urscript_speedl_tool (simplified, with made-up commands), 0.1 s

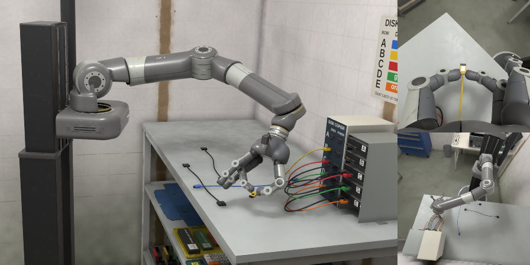R 185 532 1351, -37 82 -44, -84 -10 53, 7, tips 0 -18 159, 30 95 176, 0 13 160, -30 102 173. Base. Camera 613, 1 26 97, 100 -5 0

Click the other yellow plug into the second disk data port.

speedl(in_tool([0.077, -0.075, -0.078, 0.59, -0.16, -0.83]), a=5)
rq_move(255)
set_thumb([0.000, 0.000, 0.000])
set_index([0.000, 0.000, 0.000])
set_middle([0.000, 0.000, 0.000])
set_ring([0.000, -0.015, 0.007])
set_base([0.000, 0.000, 0.00])
